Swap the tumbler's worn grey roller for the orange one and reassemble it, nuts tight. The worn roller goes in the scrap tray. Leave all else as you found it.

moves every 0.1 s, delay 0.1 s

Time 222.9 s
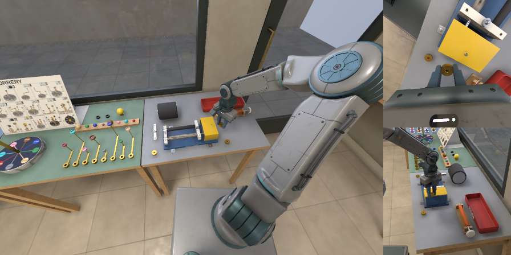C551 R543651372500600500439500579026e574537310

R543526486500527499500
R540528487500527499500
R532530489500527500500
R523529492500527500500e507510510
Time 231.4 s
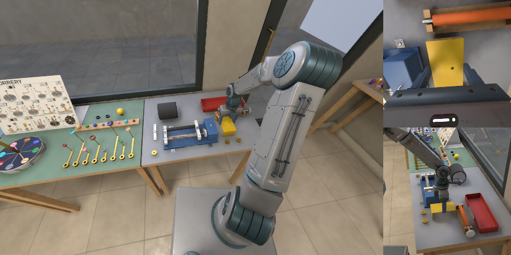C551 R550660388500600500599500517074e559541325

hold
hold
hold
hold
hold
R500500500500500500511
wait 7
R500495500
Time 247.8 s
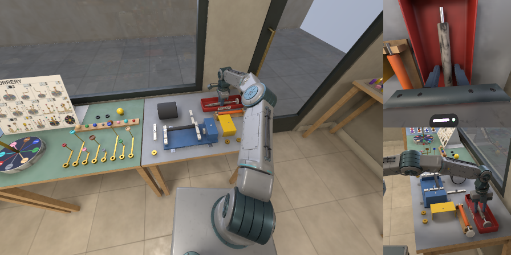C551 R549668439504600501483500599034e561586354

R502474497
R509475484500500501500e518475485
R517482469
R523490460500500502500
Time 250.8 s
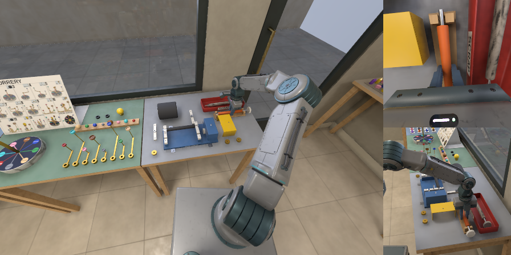C551 R563669416500600500483500599019e580570339

R500487500
R500481500e502492495
R494475496e500486492
R484472488
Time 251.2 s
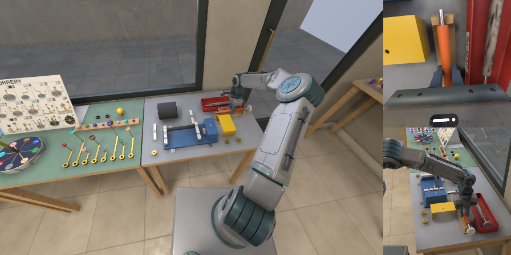C551 R562663416500600500483500599019e580566337

R472474480
R464478476
R461483474
R460486472
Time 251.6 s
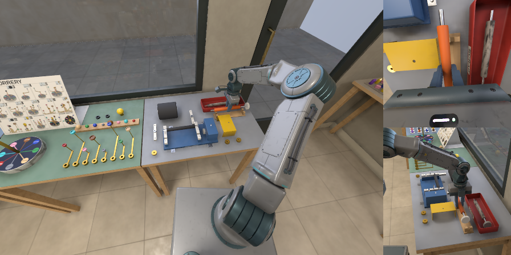C551 R549653407500600500483500599019e574554331

R459488472
R459489472
R459490472e484484490
R459491472
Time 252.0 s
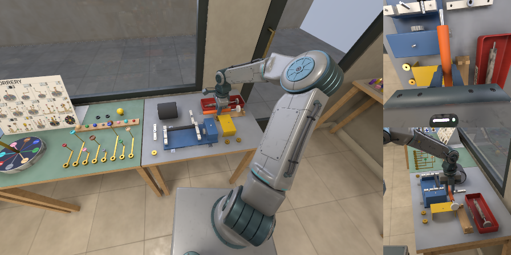C551 R532648395500600500483500599019e566545326

R459493472
R458494472
R459495471
R459496472
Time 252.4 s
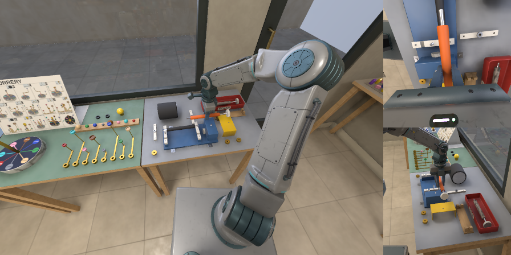C551 R513645382500600500483500599019e557539322

R459498472
R458500472
R460506473
R465514475
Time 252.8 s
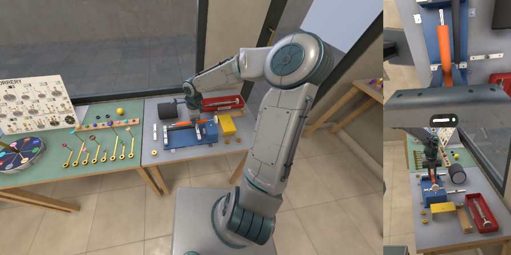C551 R495645370500600500483500599019e547536321

R475520482e484507512
R489523492e491510515
R498522499500500500500e495510513
R500516500e497508509
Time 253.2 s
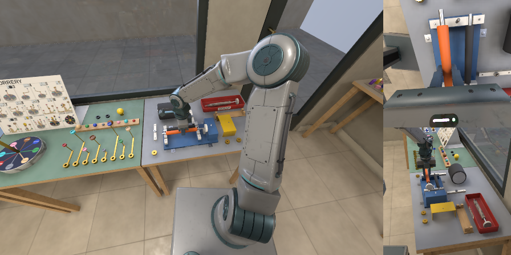C551 R486654364500600500483500599019e542539327

R500509499
R501503500
hold
hold
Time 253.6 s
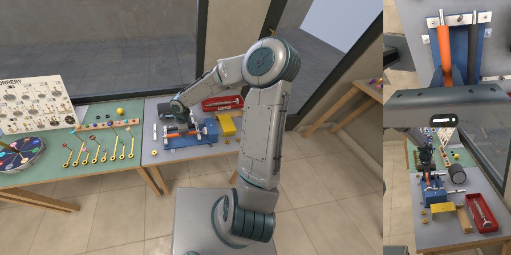C551 R486658364500600500483500599019e542540328

hold
R500501500
R500503500
R500505500
R500505500
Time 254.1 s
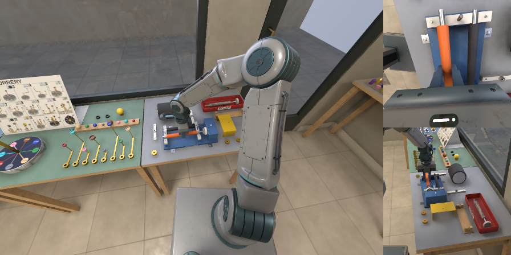C551 R486659364500600500483500599019e542541329

R500505500
R500505500
R500505500
R500505500
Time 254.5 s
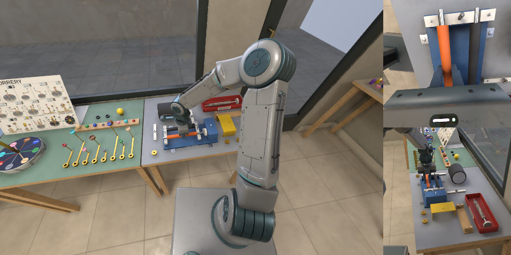C551 R486661364500600500483500599019e541542330

R500505500
R501505500500500499500
R501504500
hold
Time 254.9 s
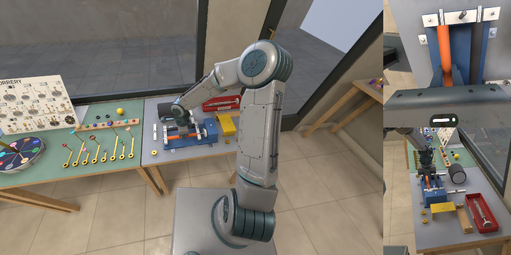C551 R486663364500600500483500599019e540543331

hold
R500500500
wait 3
R500500500500500500515
hold
hold
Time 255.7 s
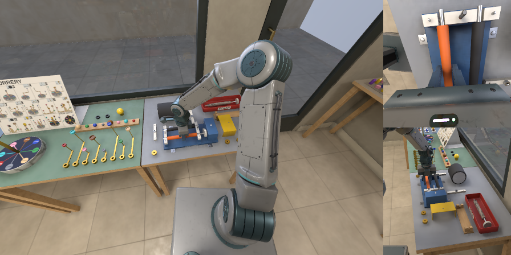C551 R486663364500600500483500599034e540543331

hold
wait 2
R500495500
R500490500
R500483500
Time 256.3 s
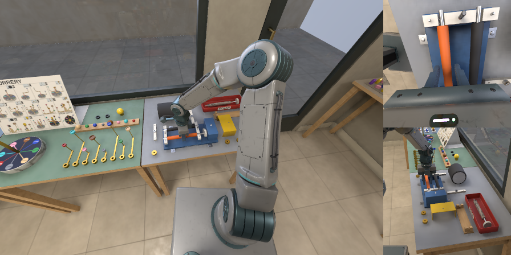C551 R486661364500600500483500599034e541542330

R501478503500502500500
R505479519500512500500
R509485536500525500500
R512494546500537500500
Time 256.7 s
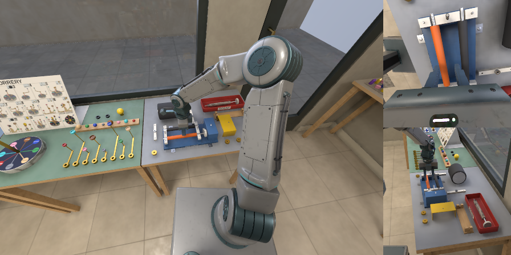C551 R488653372500600500502500600034e542540328

R512500549500545500500
R512505549500548500500
R512508549500549500500e491519520
R512511548501549499500e490523522
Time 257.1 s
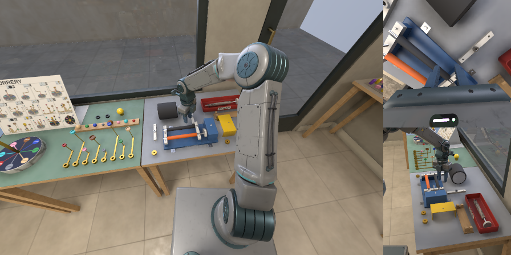C551 R494654393500600499567501574034e539547335

R512514546501547499500e488524521
R509518537501540500500
R507520526501531500500
R504516513500517500500
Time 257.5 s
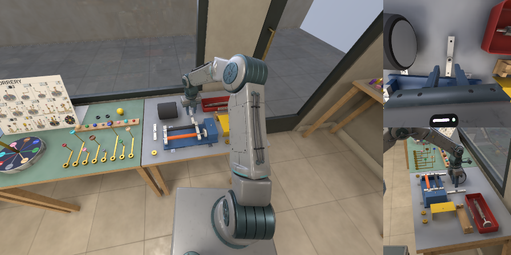C551 R498662409500600500597500523034e534557344

R501510504
R500505500
R500501499501500500500
hold
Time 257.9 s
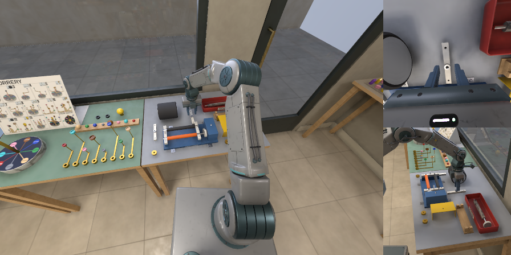C551 R498665410500600500598500518034e533559345

hold
R500509500500500500497
R500518500
R500518500
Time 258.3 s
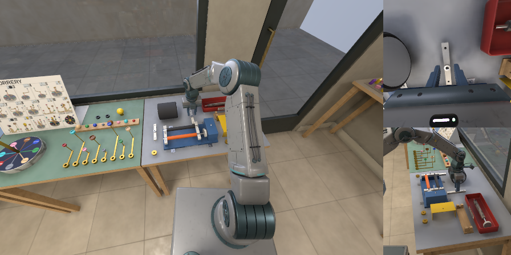C551 R498668410500600500598500518031e533561346

R500512500
R500505500
R500502500
hold
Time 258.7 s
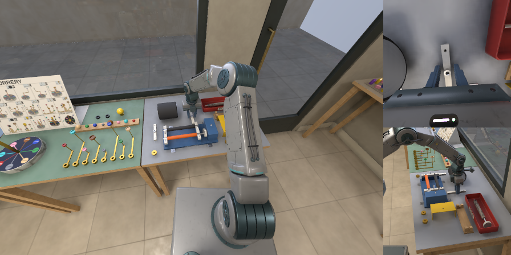C551 R498672410500600500598500518031e532563347

hold
R500500500500500500469
hold
hold
hold
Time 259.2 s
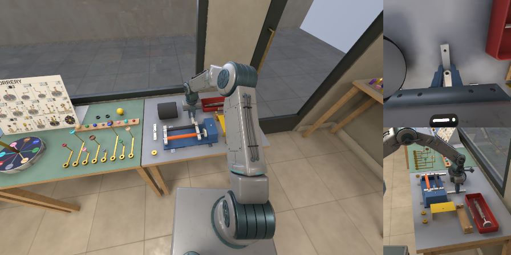C551 R498672410500600500598500518016e532563347

R500499500
R500494500
R500487500
R501476499
R501466497
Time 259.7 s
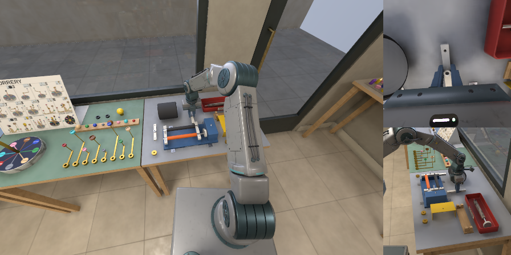C551 R498668410500600500598500518016e533559345

R501459493
R502456488
R505457480
R507463471
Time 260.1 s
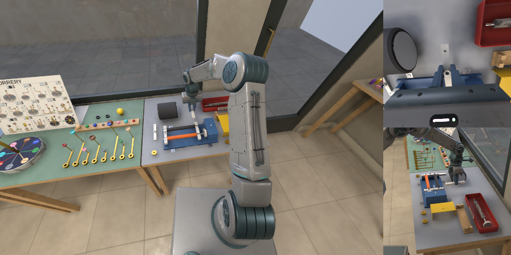C551 R499650406500600500598500518016e535548336

R509474463e511470468
R510486457
R511499454
R510509456
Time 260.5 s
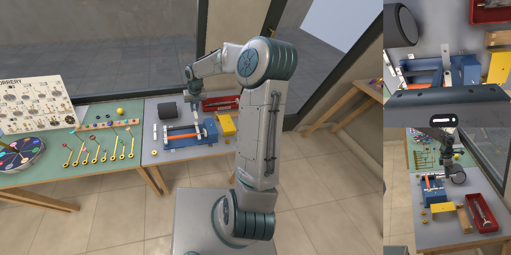C551 R503641390500600501598500518016e538535321

R508516465499501500500
R506519475
R503516487
R501511496
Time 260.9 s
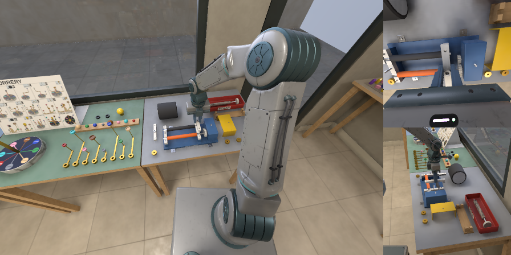C551 R506648376500600500599500517016e539532317

hold
hold
hold
R500500500
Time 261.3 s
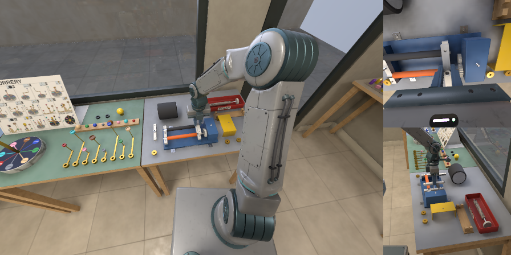C551 R506650376500600500599500517016e539533318

R500501500
R500503500
R500504500
R500505500
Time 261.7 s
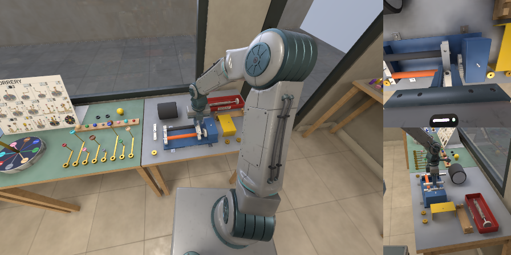C551 R506651376500600500599500517016e539533319

R500505499
R500506499
R500506500
R501505500
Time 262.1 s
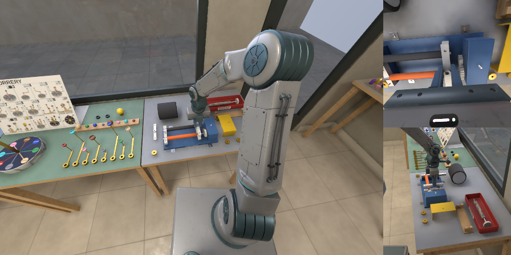C551 R506653375500600500599500517016e538534320

R501505500
R500505500
R500506500
R500506500
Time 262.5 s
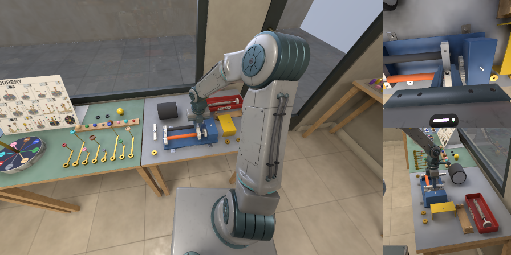C551 R506656375500600500599500517016e538535322

R500505500
R500505500
R500505500
R500503500
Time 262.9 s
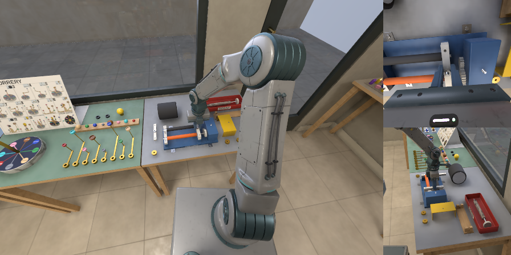C551 R506658375500600500599500517016e538536323

hold
hold
R500501500500500500516
hold
R500501500
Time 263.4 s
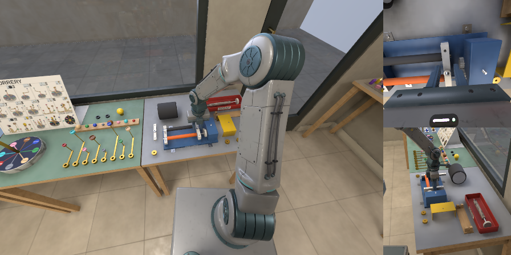C551 R506658375500600500599500517032e538536323

hold
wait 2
R500494500
R500487500
R500480500
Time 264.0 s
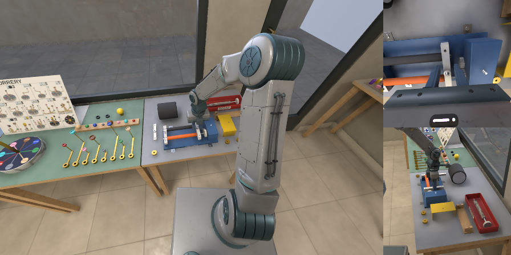C551 R506657375500600500599500517032e538535322

R503475501
R518477505
R534483509
R544492512e522499496
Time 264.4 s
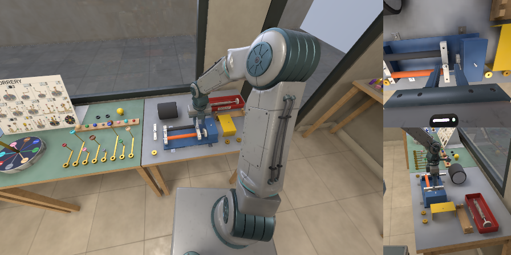C551 R512647377500600500599500517032e542532316

R546498513
R546503514
R546505513
R546509513
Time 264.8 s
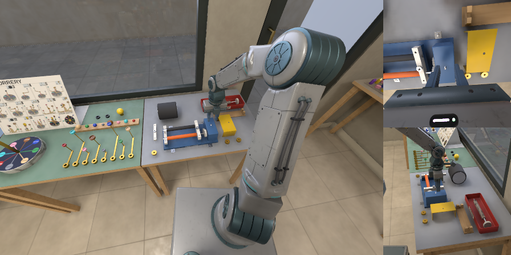C551 R531647383500600500599500517032e551533317

R544512512
R534516510
R523519507
R512516503
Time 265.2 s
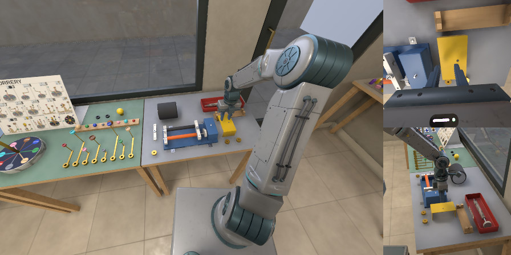C551 R548653387500600500599500517032e558538321

R504511501
R500505500
hold
hold
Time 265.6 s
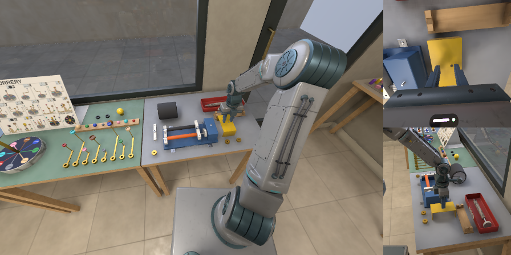C551 R550657388500600500599500517032e559540323

R500500500500500500540
R500500500500500500540
R500500500500500500540
R499499500500500500515
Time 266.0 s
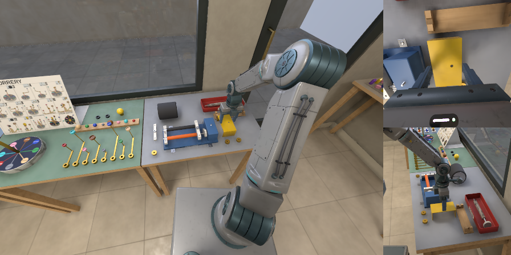C551 R550657388500600500599500517080e559540323

hold
R500500500
hold
R500504500
R499508500501501500500
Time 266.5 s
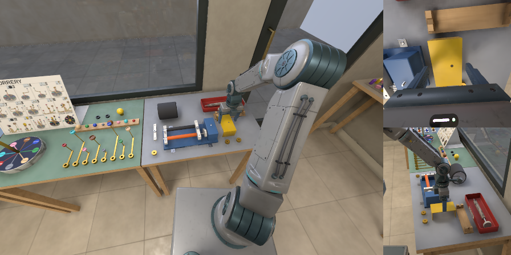C551 R550657388500600500599500517085e559540323

R500509500
R500506500
hold
hold
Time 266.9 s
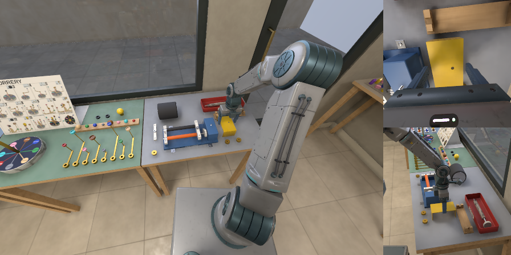C551 R550660388500600500599500516085e559541325

R501500500
hold
hold
hold
R500500500500500500477
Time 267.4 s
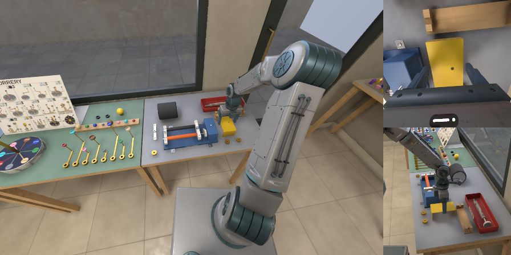C551 R550660388500600501599500516085e559541325

hold
hold
hold
R500497500
R500491500
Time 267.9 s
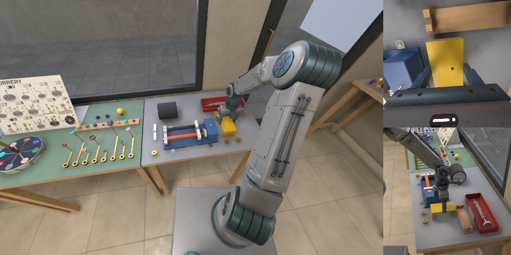C551 R550660388500600500599500516074e559541324

R499481499
R498471499
R494463498
R489458496
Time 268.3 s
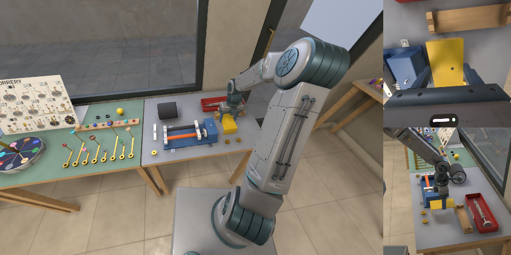C551 R549651388500600501599500516074e557536318

R481459493499499501500e491484478
R472464490e489485479
R465475487e485487482
R458486484e483490487
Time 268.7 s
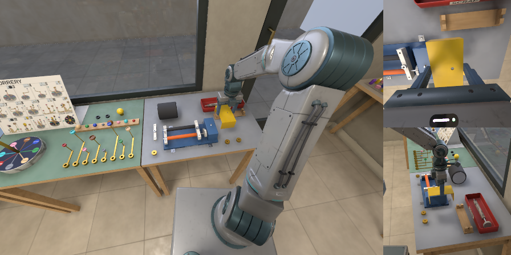C551 R540634384500600500599500517074e551529309

R459498485
R466509487
R477515491
R490515496500500500500
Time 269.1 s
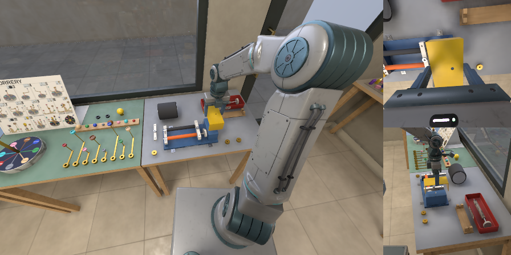C551 R523635378500600500599500517074e546528309

R498513499
R501510500
R501505500
R500501500
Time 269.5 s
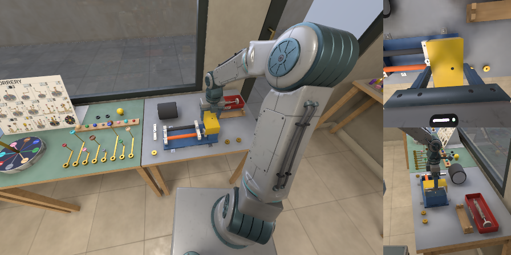C551 R522640377500600500599500517074e546529311

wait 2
R500500500
R500501501
R500503501
R500505500
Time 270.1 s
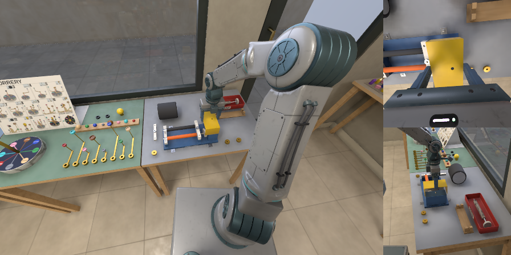C551 R522641378500600500599500517074e546530312

R501507499
R501510499
R500514500
R499516500
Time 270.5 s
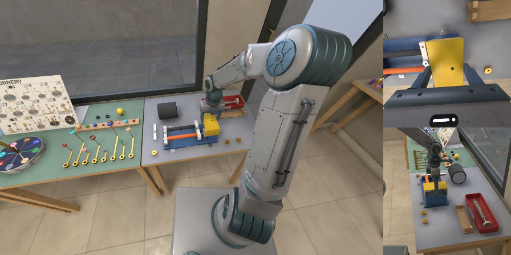C551 R522645378500600500599500517074e546531314

R500515500
R500513500
R500511500
R500508500
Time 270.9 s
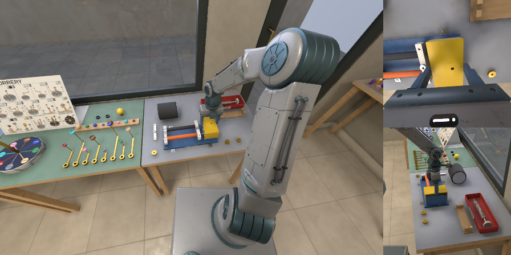C551 R522652378500600500599500517074e546533318

R500506500
R500504500
R500502500
hold
